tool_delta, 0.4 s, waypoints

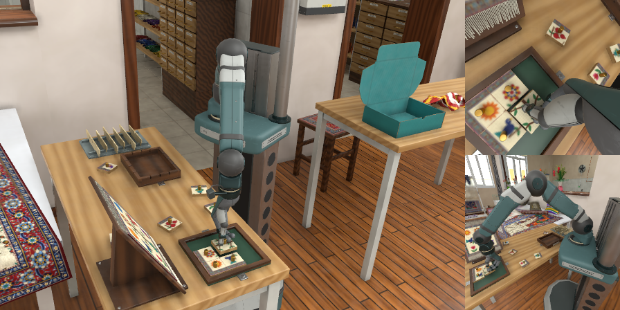R 30 821 1055, 34 80 -49, -46 60 66, 0, tips 45 48 119, 20 43 118, 5 41 112. Base. Camera 864, 2 46 89, 100 -5 0

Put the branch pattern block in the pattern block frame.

R502502507500501501500t498500500i500500500 B500500500
